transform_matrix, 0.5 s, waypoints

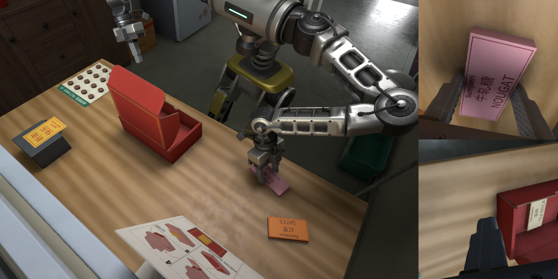R 346 -271 160, 9 43 -90, -34 86 38, 0. L 284 346 20, 1 34 -94, -100 6 1, 55. Base. Camera 687 496 699, -41 -45 -79, -74 67 1
right matrix: -0.938 -0.336 0.092 0.346 -0.266 0.862 0.432 -0.271 -0.224 0.380 -0.897 0.160; gripper: 0.000
left matrix: -0.058 -0.998 0.015 0.284 -0.938 0.060 0.343 0.346 -0.343 0.006 -0.939 0.020; gripper: 0.055
base: 0.000 0.000 0.000

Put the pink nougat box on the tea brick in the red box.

right matrix: -0.937 -0.336 0.092 0.346 -0.266 0.862 0.432 -0.271 -0.224 0.380 -0.897 0.160
left matrix: -0.164 -0.986 0.015 0.288 -0.929 0.159 0.335 0.327 -0.333 0.041 -0.942 0.103; gripper: 0.054
